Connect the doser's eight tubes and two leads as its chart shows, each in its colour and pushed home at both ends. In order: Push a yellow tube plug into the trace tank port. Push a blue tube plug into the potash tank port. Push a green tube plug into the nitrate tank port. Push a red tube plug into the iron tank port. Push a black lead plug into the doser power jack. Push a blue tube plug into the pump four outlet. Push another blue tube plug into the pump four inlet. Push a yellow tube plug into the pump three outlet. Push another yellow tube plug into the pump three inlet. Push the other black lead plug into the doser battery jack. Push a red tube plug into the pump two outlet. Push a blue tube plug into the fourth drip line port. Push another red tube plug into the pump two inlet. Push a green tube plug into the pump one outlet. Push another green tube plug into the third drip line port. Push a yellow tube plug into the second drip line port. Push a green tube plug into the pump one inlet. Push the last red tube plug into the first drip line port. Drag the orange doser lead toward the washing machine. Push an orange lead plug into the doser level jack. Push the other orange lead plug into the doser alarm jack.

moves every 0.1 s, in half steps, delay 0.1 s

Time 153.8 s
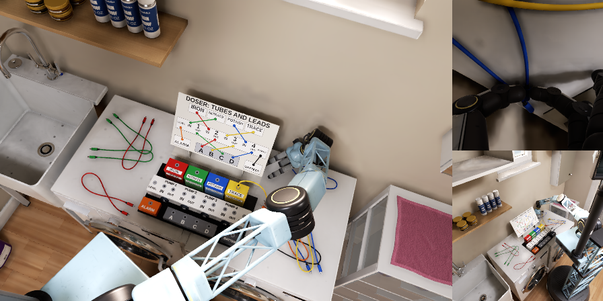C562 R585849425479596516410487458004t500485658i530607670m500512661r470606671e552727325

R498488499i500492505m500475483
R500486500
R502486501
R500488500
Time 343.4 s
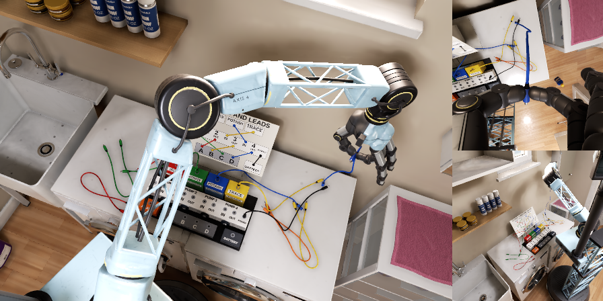C562 R602717366507599491576489436003t500485659i530595676m500511661r470594676e485638348

R496464516503510499500
R499480506503506499500
hold
hold
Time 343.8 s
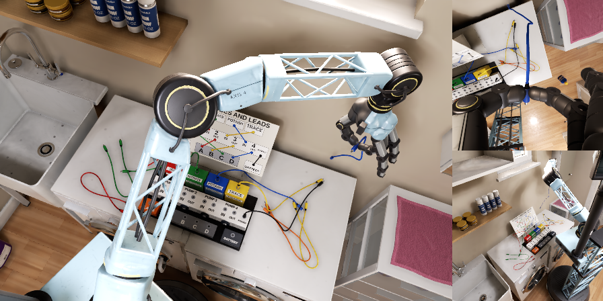C562 R601711369507599492572489431003t500485659i530595676m500511661r470594676e484637348

hold
hold
hold
hold
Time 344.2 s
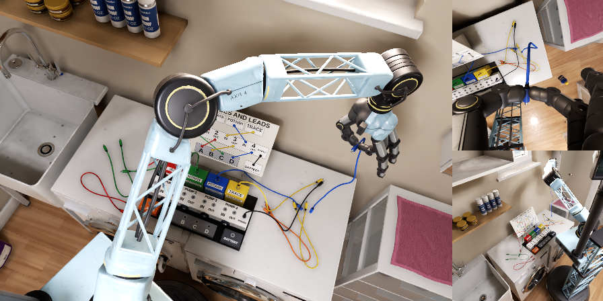C562 R601711369507599492572490431003t500485659i530595676m500511661r470594676e484637348

hold
hold
hold
hold
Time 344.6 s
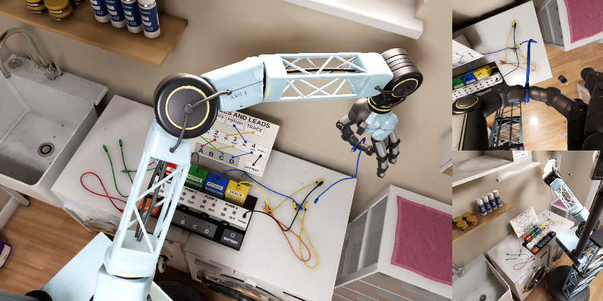C562 R601711369507599492572490431003t500485659i530595676m500511661r470594676e484637348

hold
hold
hold
hold
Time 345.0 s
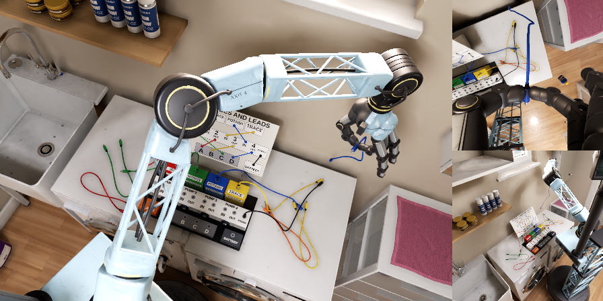C562 R601711369507599492572490431003t500485659i530595676m500511661r470594676e484637348

hold
hold
hold
hold
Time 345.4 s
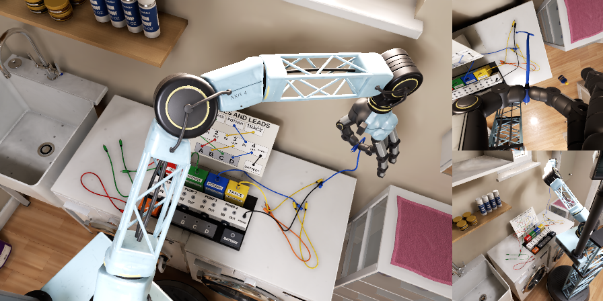C562 R601711369507599492572490431003t500485659i530595676m500511661r470594676e484637348

hold
hold
hold
hold
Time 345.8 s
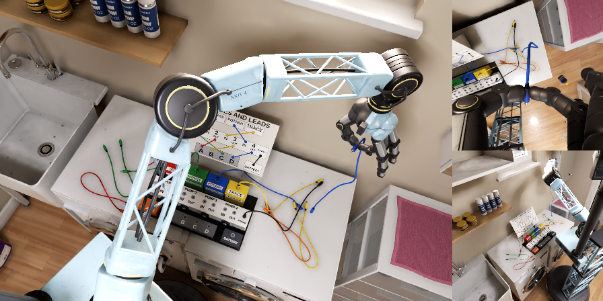C562 R601711369507599492572490431003t500485659i530595676m500511661r470594676e484637348

hold
hold
hold
hold
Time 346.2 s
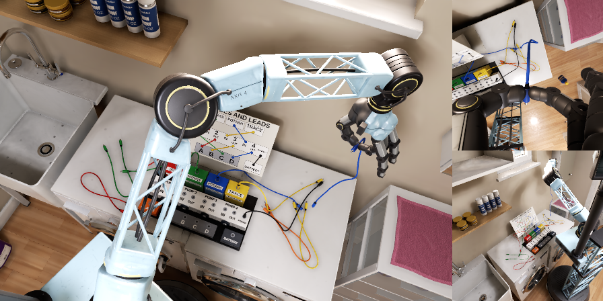C562 R601711369507599492572490431003t500485659i530595676m500511661r470594676e484637348

hold
hold
hold
hold
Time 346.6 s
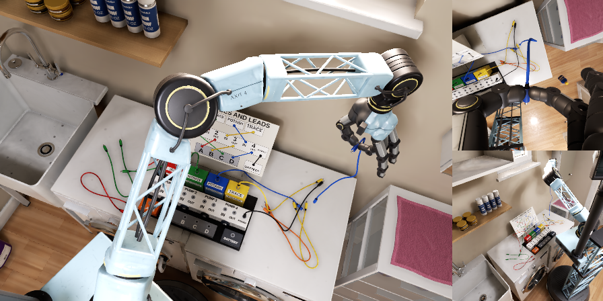C562 R601711369507599492572490431003t500485659i530595676m500511661r470594676e484637348

hold
hold
hold
hold
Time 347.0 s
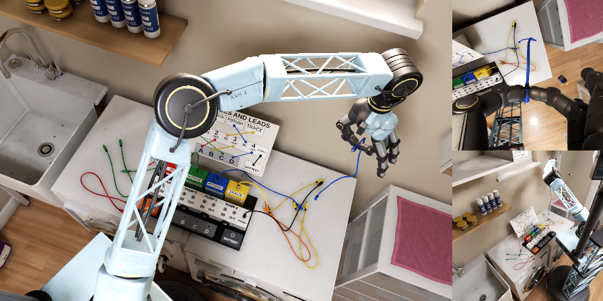C562 R601711369507599492572490431003t500485659i530595676m500511661r470594676e484637348

hold
hold
hold
hold
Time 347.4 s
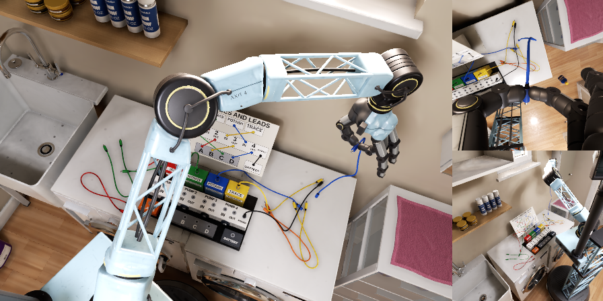C562 R601711369507599492572490431003t500485659i530595676m500511661r470594676e484637348

hold
hold
hold
hold
